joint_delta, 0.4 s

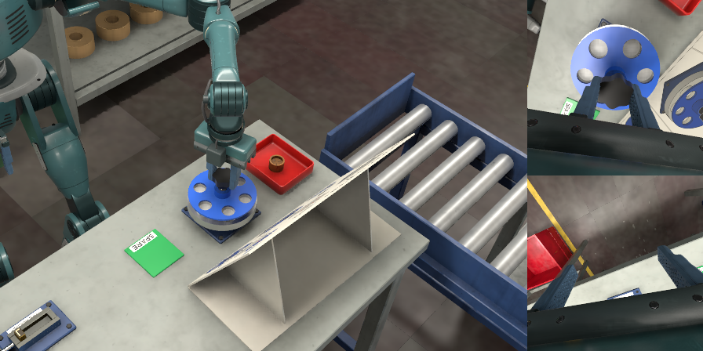R joints 79 36 -63 114 -90 112 -104, 394 -134 171, 0 0 -100, 0 100 0, 110. L joints 89 40 -87 69 -91 93 148, 571 285 109, -1 0 -100, 88 48 -1, 38. Torso joints 392. Base. Camera 1363 -247 1151, -53 43 -73, 56 83 7

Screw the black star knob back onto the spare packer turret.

R500500500499500500500500 L494500499500498493500488
